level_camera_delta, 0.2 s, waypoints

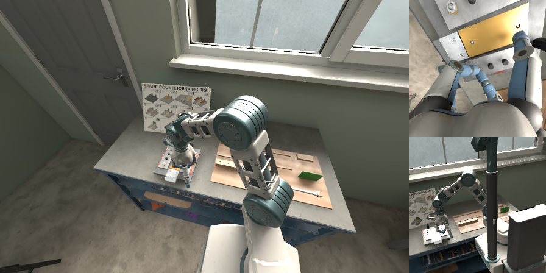R -98 670 397, 0 100 0, 98 0 21, 0, tips 0 -8 154, 99 0 155, 0 7 154, -98 0 155. Base. Camera 729, 0 74 67, 100 0 0

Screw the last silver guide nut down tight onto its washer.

R500501500500501500500t500494503i521500486m500506503r479500487 B500500500
